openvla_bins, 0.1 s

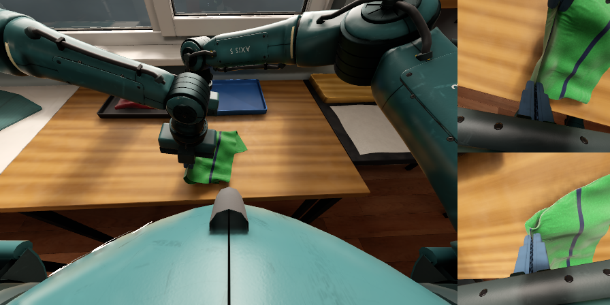R -100 -66 511, -18 69 70, 98 11 14, 2. L -103 27 439, -19 53 82, 98 12 16, 2. Base. Head 0 52. Camera 433, 0 -62 -78

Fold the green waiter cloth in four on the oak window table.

122 131 132 129 126 130 3 122 131 132 128 126 129 5 128 128 128 128 128
